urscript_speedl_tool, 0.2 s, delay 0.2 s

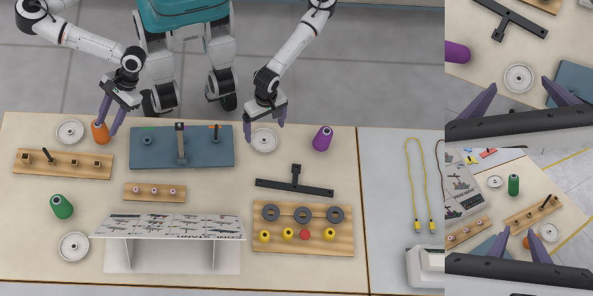R -302 1504 757, -39 82 -41, -73 0 68, 46. L 201 1609 804, 8 99 -15, -88 0 -47, 116. Base. Camera 1677, 3 91 42, 100 -4 0

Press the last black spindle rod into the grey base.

speedl(in_tool([0.145, 0.135, 0.135, -0.05, 0.03, 0.08]), a=5) # right
rq_move(164) # right
speedl(in_tool([0.000, 0.000, 0.000, 0.00, 0.00, 0.00]), a=5) # left
rq_move(24) # left
set_base([0.000, 0.000, 0.00])
